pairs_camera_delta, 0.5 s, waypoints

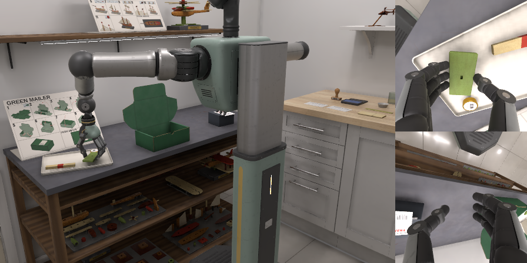R 144 -114 1927, -35 91 20, -41 4 -91, 46, tips 0 -33 145, 23 31 147, 0 31 147, -23 31 147. L -482 106 1584, 1 95 31, -99 -3 12, 46, tips 0 33 145, 23 -30 146, 0 -30 146, -23 -30 146. Base. Camera 1423, -1 -95 -31

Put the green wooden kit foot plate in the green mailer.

R: position x=+1 y=+0 z=+0 grip=+1 thumb thumb_x=+0 thumb_y=+0 thumb_z=+0 index index_x=+0 index_y=+0 index_z=+0 middle middle_x=+0 middle_y=+0 middle_z=+0 ring ring_x=+0 ring_y=+0 ring_z=+0 | L: position x=+29 y=-73 z=-3 rotation rx=-0.2 ry=+6.5 rz=+2.3 grip=-15 thumb thumb_x=+0 thumb_y=-10 thumb_z=-2 index index_x=+0 index_y=+5 index_z=-1 middle middle_x=+0 middle_y=+5 middle_z=-1 ring ring_x=+0 ring_y=+5 ring_z=-1 | base forward=+0 left=+0 turn_left=+0.0
